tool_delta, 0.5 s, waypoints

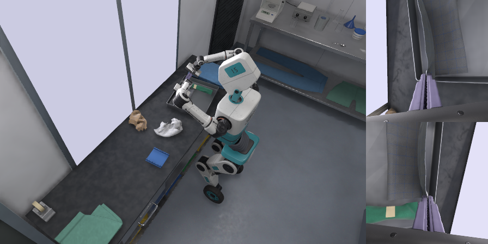R 109 1530 1692, -41 91 6, -82 -39 42, 2. L 24 1527 1464, -31 91 27, 86 39 -33, 3. Base. Camera 1639, 4 78 62, 100 -6 0

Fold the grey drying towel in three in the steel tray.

R496461510491499499499 L497541508510498501503 B500500500
